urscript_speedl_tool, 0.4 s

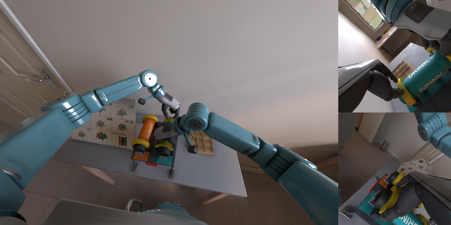R -20 454 234, 0 100 0, -98 0 20, 51, tips 15 1 126, 15 91 127, 6 45 63. L 9 434 381, 0 100 0, -98 0 19, 9, tips 15 -29 124, 15 -64 126, 6 -44 74. Base. Head 8 47. Camera 1417, 0 73 69, 100 0 0

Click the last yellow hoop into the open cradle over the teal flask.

speedl(in_tool([0.000, 0.001, 0.029, 0.00, -0.02, -0.01]), a=5) # right
rq_move(160) # right
set_thumb([0.000, 0.000, 0.000]) # right
set_index([0.000, 0.000, 0.000]) # right
set_middle([0.000, 0.000, 0.000]) # right
speedl(in_tool([0.000, 0.000, 0.000, 0.00, 0.00, 0.00]), a=5) # left
rq_move(229) # left
set_thumb([0.000, 0.000, 0.000]) # left
set_index([0.000, 0.000, 0.000]) # left
set_middle([0.000, 0.000, 0.000]) # left
set_base([0.000, 0.000, 0.000])
set_head([0.00, 0.00])
